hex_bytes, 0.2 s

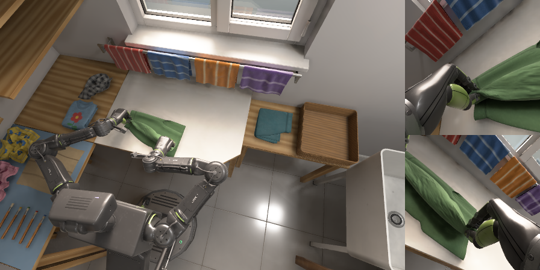R -265 1011 372, 5 97 22, 24 -23 94, 0, tips 17 32 123, 21 45 124, 5 43 123, -12 47 122, -27 49 109. L -509 1033 552, 6 97 22, -25 23 -94, 0, tips 17 -35 124, 22 -50 126, 3 -47 125, -12 -47 122, -28 -49 109. Base. Camera 1887, -6 92 39, 100 7 0

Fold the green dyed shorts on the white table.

7EC8FF73386A807802FFF8008008008008008008008008008008008008008008008097577BA7857FF803FFF800800800800800800800800800800800800800800800800800800
